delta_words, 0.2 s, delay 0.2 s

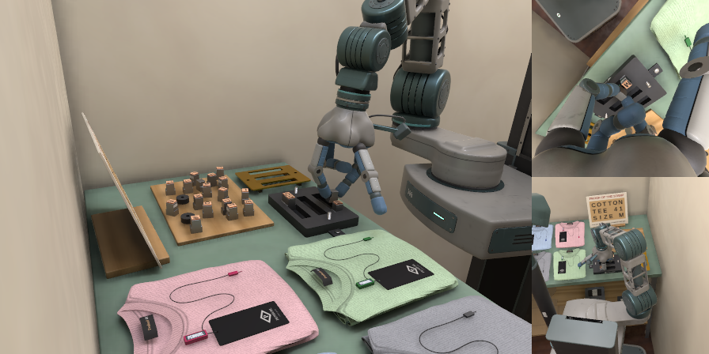R 138 298 687, -12 99 -5, -89 -13 -43, 13, tips 0 -16 157, 126 0 136, 0 16 158, 23 0 98. Base. Camera 353, 1 37 93, 100 -2 0

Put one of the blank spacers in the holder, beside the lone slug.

R left 1 down 10 tipaway 0 close 13t500502499i500500500m500495498r500500500 B500500500
